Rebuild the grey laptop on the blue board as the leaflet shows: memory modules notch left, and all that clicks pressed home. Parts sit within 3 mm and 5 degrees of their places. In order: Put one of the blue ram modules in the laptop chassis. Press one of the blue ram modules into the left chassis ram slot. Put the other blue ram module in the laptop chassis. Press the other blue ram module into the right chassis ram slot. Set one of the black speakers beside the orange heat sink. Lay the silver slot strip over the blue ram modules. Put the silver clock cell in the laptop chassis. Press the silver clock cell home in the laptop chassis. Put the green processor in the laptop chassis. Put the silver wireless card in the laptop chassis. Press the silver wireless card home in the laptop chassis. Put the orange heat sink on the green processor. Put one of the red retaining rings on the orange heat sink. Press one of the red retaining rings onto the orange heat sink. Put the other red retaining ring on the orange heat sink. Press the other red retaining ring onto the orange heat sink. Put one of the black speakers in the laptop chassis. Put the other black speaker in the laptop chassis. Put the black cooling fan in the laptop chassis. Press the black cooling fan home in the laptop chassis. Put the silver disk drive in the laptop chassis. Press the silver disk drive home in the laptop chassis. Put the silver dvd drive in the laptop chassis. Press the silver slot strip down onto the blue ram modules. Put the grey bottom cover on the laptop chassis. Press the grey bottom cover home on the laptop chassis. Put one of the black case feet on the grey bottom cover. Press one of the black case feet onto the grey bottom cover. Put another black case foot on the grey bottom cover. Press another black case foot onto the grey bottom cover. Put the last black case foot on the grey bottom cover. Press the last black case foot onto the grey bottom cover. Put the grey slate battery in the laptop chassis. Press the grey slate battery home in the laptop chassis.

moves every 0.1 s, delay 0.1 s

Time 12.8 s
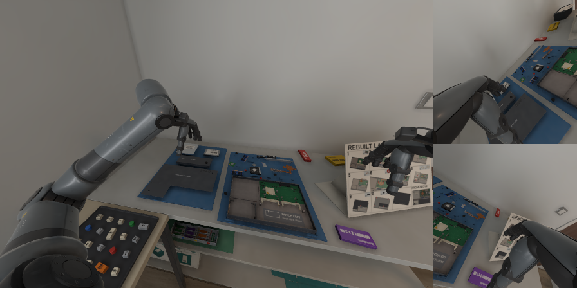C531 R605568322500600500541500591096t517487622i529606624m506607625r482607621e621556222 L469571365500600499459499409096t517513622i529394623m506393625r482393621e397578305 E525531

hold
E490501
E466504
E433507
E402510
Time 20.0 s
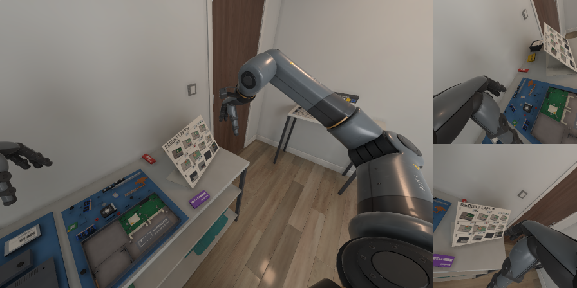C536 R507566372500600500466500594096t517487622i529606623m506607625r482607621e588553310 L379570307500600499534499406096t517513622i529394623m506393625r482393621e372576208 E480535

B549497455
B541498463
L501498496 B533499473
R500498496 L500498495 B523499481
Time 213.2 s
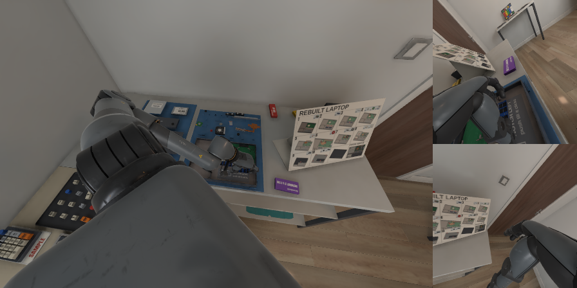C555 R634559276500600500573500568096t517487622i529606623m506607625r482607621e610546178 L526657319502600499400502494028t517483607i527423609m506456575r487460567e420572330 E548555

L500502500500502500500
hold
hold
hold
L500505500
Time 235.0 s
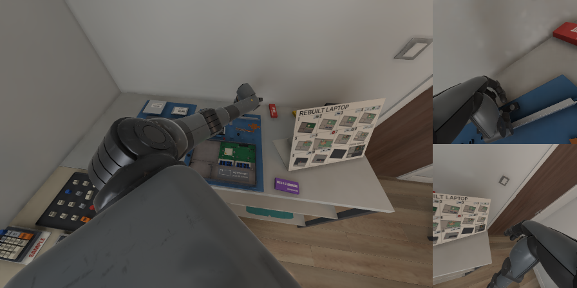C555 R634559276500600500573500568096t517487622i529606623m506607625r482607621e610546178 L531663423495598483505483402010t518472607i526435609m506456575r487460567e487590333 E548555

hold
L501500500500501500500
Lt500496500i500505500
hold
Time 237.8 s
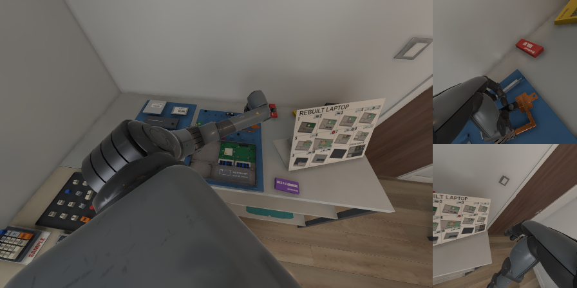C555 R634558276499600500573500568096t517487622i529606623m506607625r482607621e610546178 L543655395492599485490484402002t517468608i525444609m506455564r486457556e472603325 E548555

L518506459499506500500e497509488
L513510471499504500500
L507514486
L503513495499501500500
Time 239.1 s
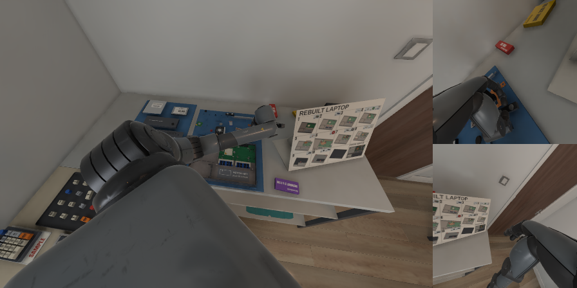C555 R634559276500600500573500568096t517487622i529606623m506607625r482607621e610546178 L550661379491598484481482403002t517468608i525444609m506455564r486457556e471608319 E548555

L500505501
L500505500
L500504499
hold
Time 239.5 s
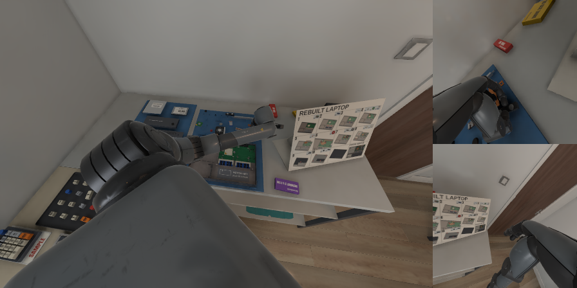C555 R634559276500600500573500568096t517487622i529606623m506607625r482607621e610546178 L550663380491598483481482404002t517468608i525444609m506455564r486457556e472608319 E548555

L499501500t501496498i500504498
L499501499t500498499i500501499
Lt500501500i500499500
L499501499i500498500
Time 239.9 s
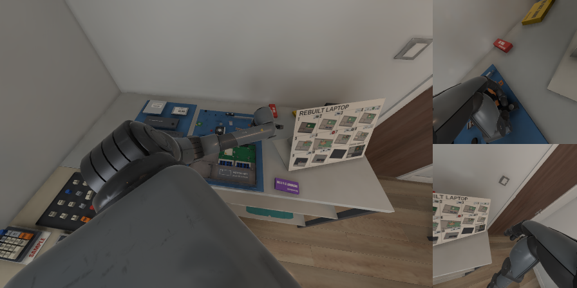C555 R634559276500600500573500568096t517487622i529606623m506607625r482607621e610546178 L550664379491598483481482404003t517468608i525444609m506455564r486457556e471608318 E548555

Lt500503500i500498500
Lt500503500i500497500
Lt500504500i500497500
Lt500502500i500496500m500501505r500502504
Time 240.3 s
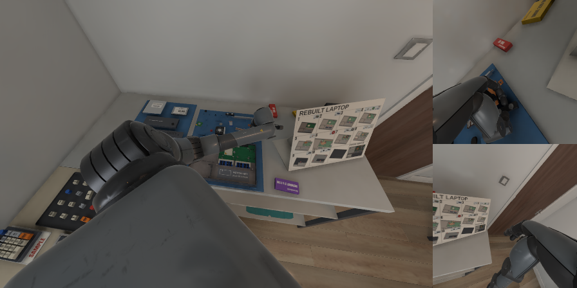C555 R634559276500600500573500568096t517487622i529606623m506607625r482607621e610546178 L550664379491598483481482404006t517470607i525441609m506455564r486457556e471609318 E548555

Li501495500m500502507r500503506
Lm500502508r500502508
Lm500500506
Lm500499504r500500504
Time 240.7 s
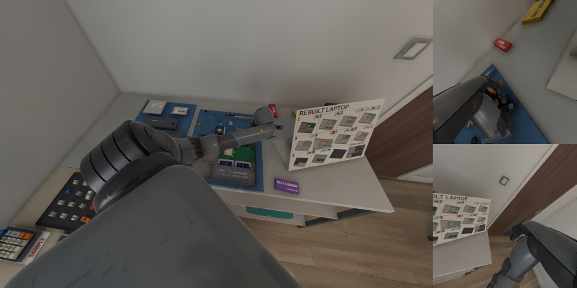C555 R634559276500600500573500568096t517487622i529606623m506607625r482607621e610546178 L550664379491598483481482404009t517472607i526436609m506457570r487460562e471609318 E548555

Lm500499503r500500503
hold
hold
L500490500
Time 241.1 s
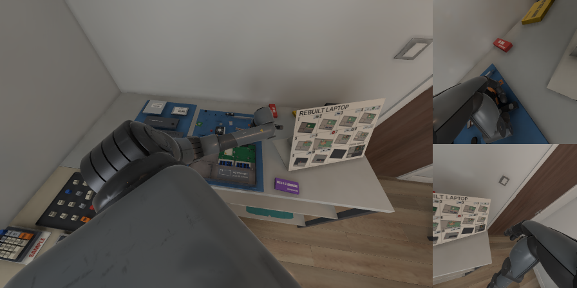C555 R634559276500600500573500568096t517487622i529606623m506607625r482607621e610546178 L550664379491598483481482404010t517472607i526435609m506456575r487460567e471608318 E548555

L499480501
L495474508502497499500
L491473518504492499500
L485482534506485499500
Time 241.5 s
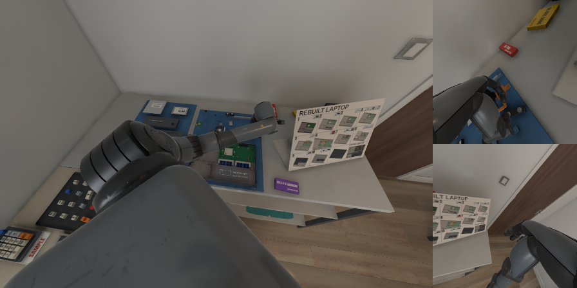C555 R634559276500600500573500568096t517487622i529606623m506607625r482607621e610546178 L549655382492599485484484403010t517472607i526435609m506456575r487460567e470608319 E548555

L480494546508481498500
L478500550510479497500
L478502549510479497500e507490511
L481507543509482498500
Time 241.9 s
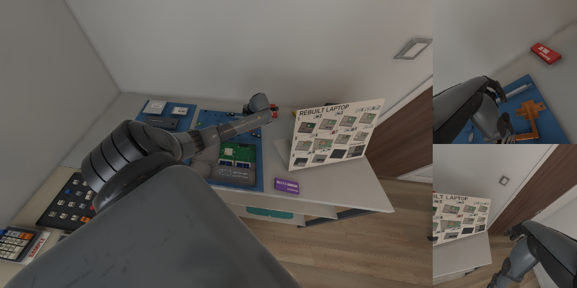C555 R634559276500600500573500568096t517487622i529606623m506607625r482607621e610546177 L540652401498600496513496401010t517472607i526435609m506456575r487460567e472605323 E548555

L485512533507486498500
L492516518504492499500
L498516507502497500500
L500510501
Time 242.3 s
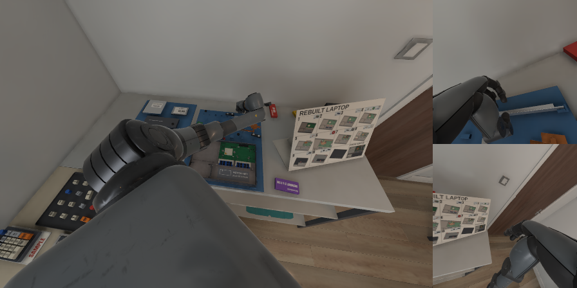C555 R634558276500600500573500568096t517487622i529606623m506607625r482607621e610546177 L535658414500600504530504405010t517472607i526435609m506456575r487460567e477601326 E548555

L500503500501500500500
hold
hold
L500500499
hold
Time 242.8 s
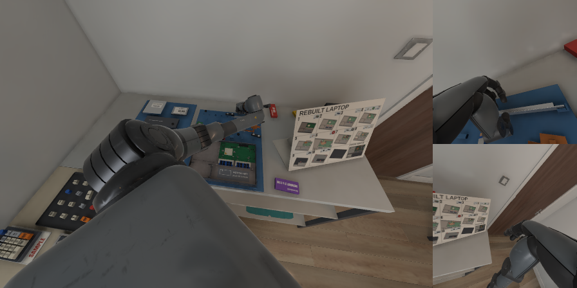C555 R634558276500600500573500568096t517487622i529606623m506607625r482607621e610546178 L535660414500600505530505405010t517472607i526435609m506456575r487460567e478601326 E548555

hold
L500504500
L500509500
L500510499
L500509499
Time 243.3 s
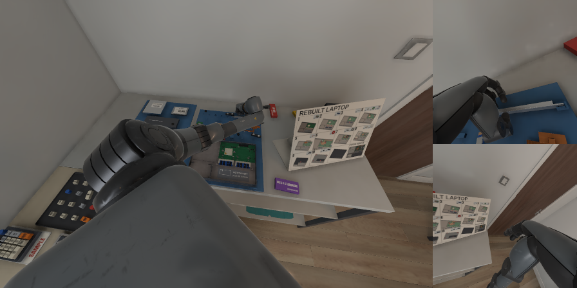C555 R634558276500600500573500568096t517487622i529606623m506607625r482607621e610546178 L535661414500600505530505405010t517472607i526435609m506456575r487460567e478601325 E548555

L500509500
L500507500
hold
hold
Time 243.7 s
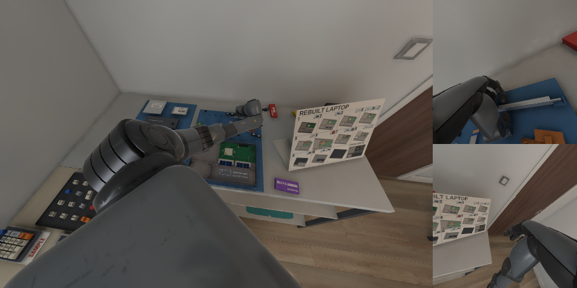C555 R634559276500600500573500568096t517487622i529606623m506607625r482607621e610546178 L535665414500600505530505405010t517472607i526435609m506456575r487460567e480601325 E548555

hold
Lt500498501i500503500
Lt500496501i500505500
hold
Li500505500
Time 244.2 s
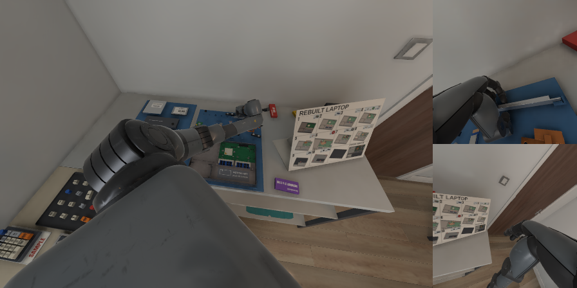C555 R634559276500600500573500568096t517487622i529606623m506607625r482607621e610546178 L535665414500600505530505405008t517471608i525437609m506456575r487460567e480602325 E548555

Li500505500
Lt500498500i500505500
Lt500497500i500505500
Lt500496500i500500499
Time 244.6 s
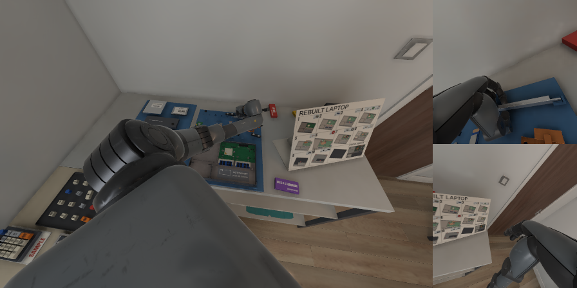C555 R634559276500600500573500568096t517487622i529606623m506607625r482607621e610546178 L535665414500600505530504405002t518468608i525443610m506456575r487460567e480602325 E548555

Lt500496500i500499499
Lt500496500
Lt500496500
Lt500496500
Lt500496500
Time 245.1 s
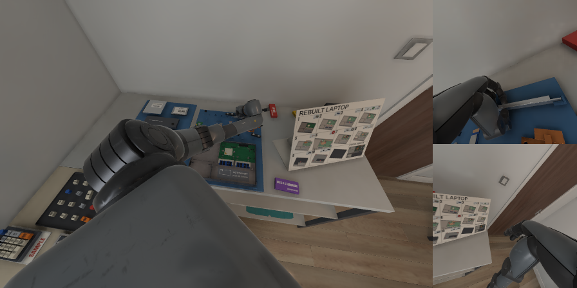C555 R634558276500600500573500568096t517487622i529606623m506607625r482607621e610546178 L535665414500600505530505405000t518464608i525442609m506456575r487460567e479602325 E548555

Lt500501500
Lt500498498i500504498m500500499r500500499
Lt501496497i500507496m500500497r500500497
Lt501494497i500507496
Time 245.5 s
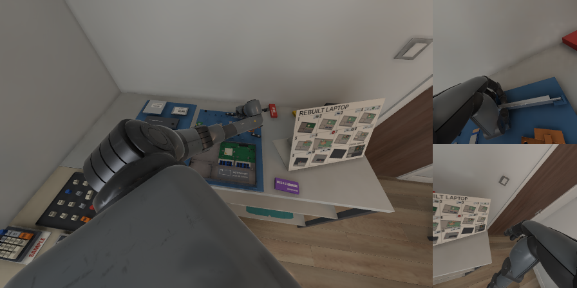C555 R634559276500600500573500568096t517487622i529606623m506607625r482607621e610546178 L535665414500600505530505405000t518463607i525443608m506456574r487460566e479602325 E548555

Lm500500497r500500497
Lt501494498m500500497r500500497
Lm500500497r500500497
Lm500500497r500500497
Li500505497m500500497r500500497
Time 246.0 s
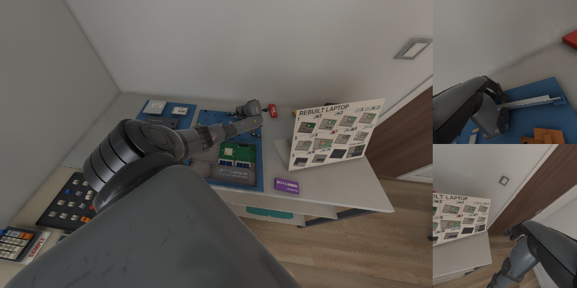C555 R634559276500600500573500568096t517487622i529606623m506607625r482607621e610546178 L535665414500600505530504405000t517462606i525445608m506456570r487460562e479602325 E548555

hold
L500499500t501494498m500500497r500499497
hold
hold
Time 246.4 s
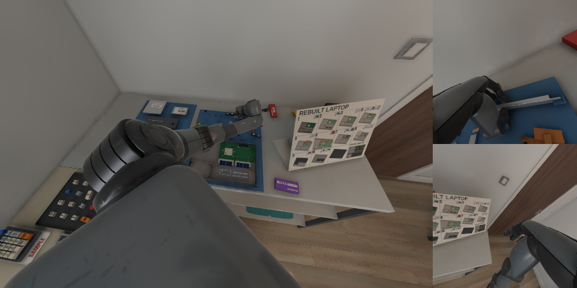C555 R634559276500600500573500568096t517487622i529606623m506607625r482607621e610546178 L535665414500600505530504405000t517462606i525445608m506456567r487459559e479602325 E548555

L499499500i500506497m500499498r500499499
hold
hold
L499499501497501497500t501492496i499508495r500499500
L499499501494501495500t501491496i499509495
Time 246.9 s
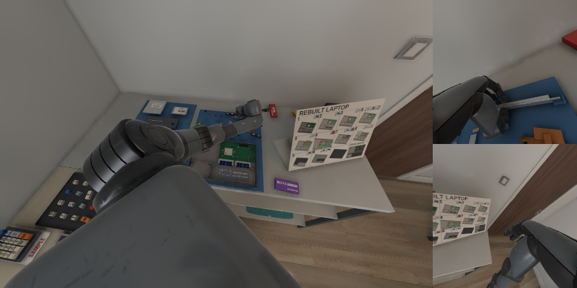C555 R634559276500600500573500568096t517487622i529606623m506607625r482607621e610546178 L535665413500600504530504405000t517461606i525445608m506455564r487458557e479602325 E548555

L499498501
L499498501499500498500t502491496
L499498501499500495500
L498498501499500491500
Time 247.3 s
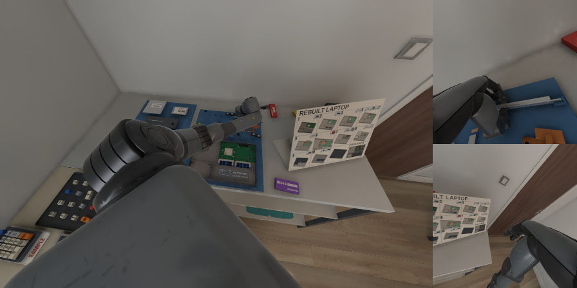C555 R634559276500600500573500568096t517487622i529606623m506607625r482607621e610546178 L535665413506600499529497404000t517461607i525446608m506455564r486457557e478601325 E548555

L498497501499500493500
hold
Lt502491496i500507496
L500501500500500501500
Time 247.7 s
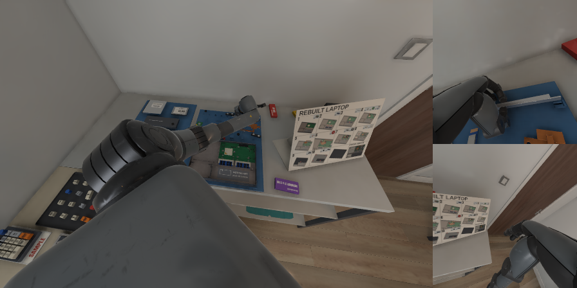C555 R634558276500600500573500568096t517487622i529606623m506607625r482607621e610546178 L535665414513599497529494405000t517460606i524448607m506455564r486457557e476603325 E548555

L500502500501500506500
L501502500502500510500
L501501500502500512500
L501501500501500511500
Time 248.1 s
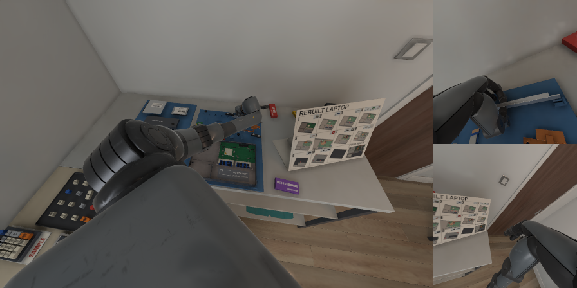C555 R634558276500600500573500568096t517487622i529606623m506607625r482607621e610546178 L535665414503600499530499404000t517460606i524448608m506455564r486457557e479601325 E548555

L501501500501500507500
hold
hold
L500500499500500497500
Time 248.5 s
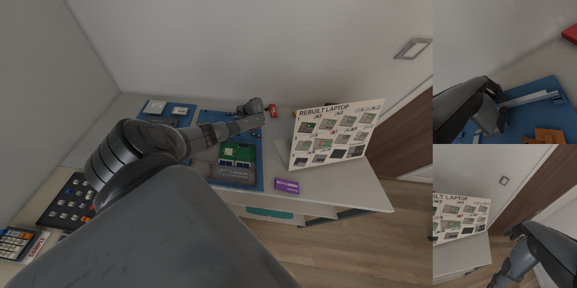C555 R634559276500600500573500568096t517487622i529606623m506607625r482607621e610546178 L535665414494600501530502405000t517459606i524449607m506455564r486457557e483599326 E547555

L500499499500500494500t502494498i500505497
L499498500499500496500t502495498i500504498
L499497500497500499500i500503498
L499496501497500500500t502496498
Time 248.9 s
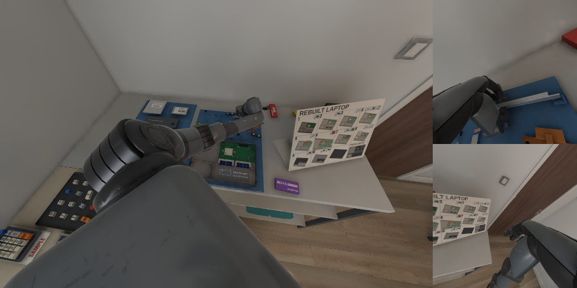C555 R634558276500600500573500568096t517487622i529606623m506607625r482607621e610546178 L535665413500600499530499405000t517459606i524448608m506455564r486457557e481601325 E548555

L500497501498500501500t501496499i500503498
Lt501497499
L501500500499500500500
hold
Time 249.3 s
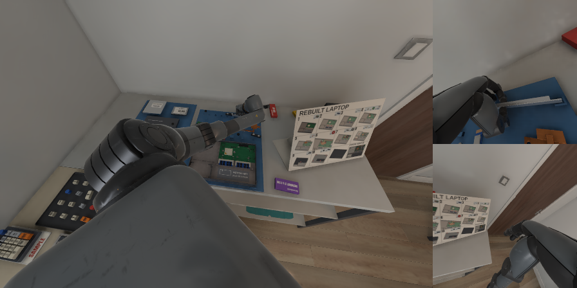C555 R634559276500600500573500568096t517487622i529606623m506607625r482607621e610546178 L535664413499600496530497405000t517459606i524448608m506455564r486457557e482600326 E548555

L500499500i500503499
hold
hold
hold
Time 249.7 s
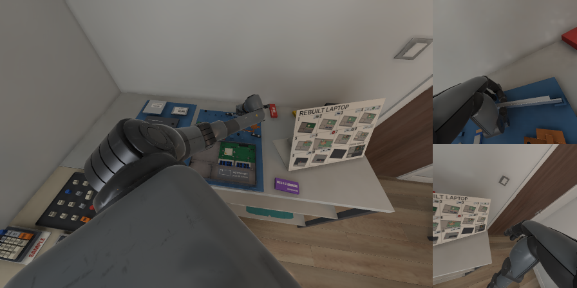C555 R634559276500600500573500568096t517487622i529606623m506607625r482607621e610546178 L535664413499600496530496405000t517459606i524447608m506455564r486457557e482599326 E548555

L497500500t502496498i500505497
L494500500
L493499501t502495498
L493498501
L495495501
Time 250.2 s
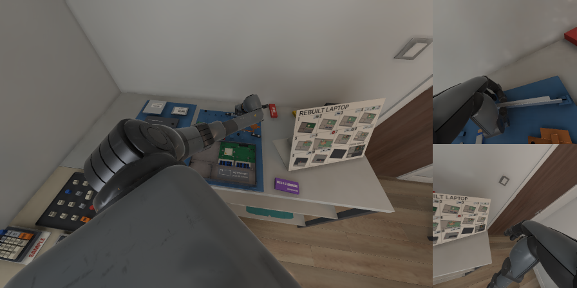C555 R634559276500600500573500568096t517487622i529606623m506607625r482607621e610546178 L533664414499600496530496405000t517459606i524448608m506455564r486457557e480600326 E548555

L496492500
L498491500
L499491500
hold
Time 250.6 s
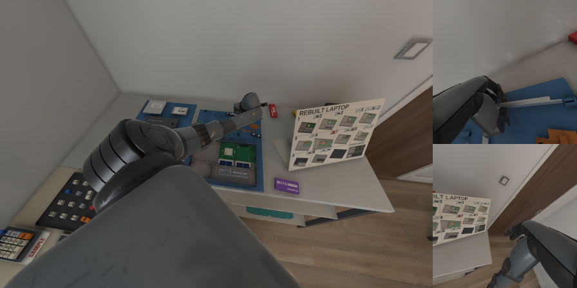C555 R634559276500600500573500568096t517487622i529606623m506607625r482607621e610546178 L531661414499600496530496405000t517459606i524448608m506455564r486457557e478601326 E548555

L499498500
hold
hold
hold
L500491499
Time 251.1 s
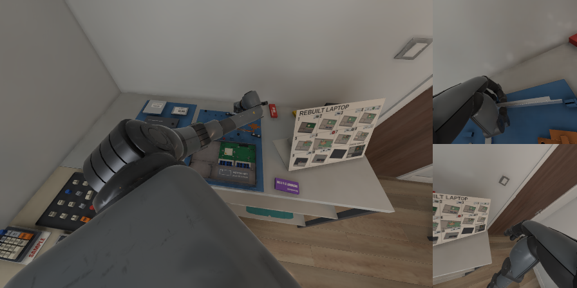C555 R634559276500600500573500568096t517487622i529606623m506607625r482607621e610546178 L531659414499600496530496405000t517459606i524448608m506455564r486457557e477601326 E548555

L499483496e490500502
L495482482
L492487466500500501500
L489493456500499501500
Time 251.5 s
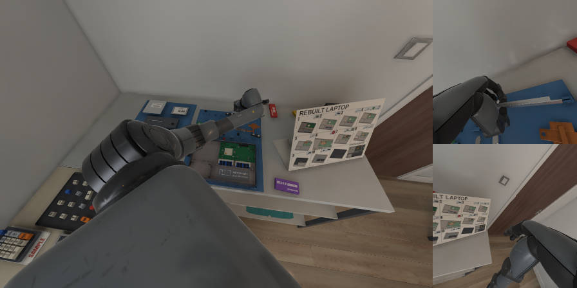C555 R634559276499600500573500568096t517487622i529606623m506607625r482607621e610546177 L530653408499600496530497405000t517459606i524448608m506455564r486457557e472602326 E547555

L487497450500499501500
L487500448500499502500
L487501448e475515476
L488501448e476512476
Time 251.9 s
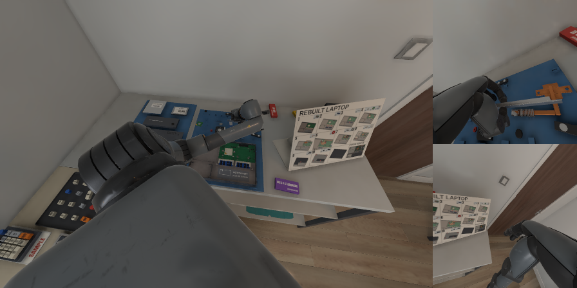C555 R634558276499600500573500568096t517487622i529606623m506607625r482607621e610546178 L525651387497600498531499405000t517459606i524448608m506455564r486457557e460611316 E548555

L487501448500499502500e478511475
L487501448
L488501448
L488500448499499501500
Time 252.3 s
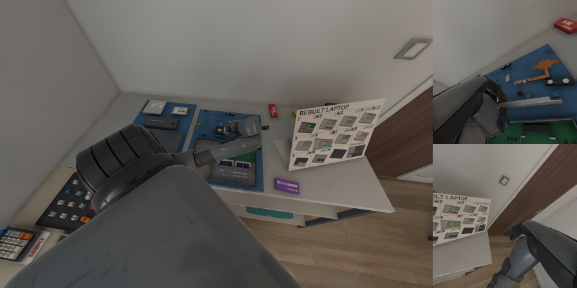C555 R634558276499600500573500568096t517487622i529606623m506607625r482607621e610546178 L519651364496600498532500405000t517459606i524448608m506455564r486457557e450616305 E548555

L487500448499499502500
L487501448500499502500e482503476
L488501449500499502500e483501478
L488501452e485500477
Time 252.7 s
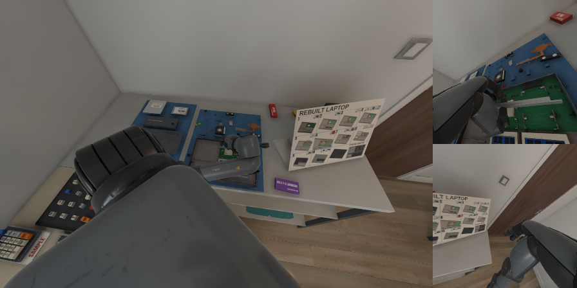C555 R634558276500600500573500568096t517487622i529606623m506607625r482607621e610546178 L514651342494600499533501406000t517459606i524448608m506455564r486457557e441618293 E548555

L490502457499499501500e487500479
L493506470
L496509484500500501500
L499507494
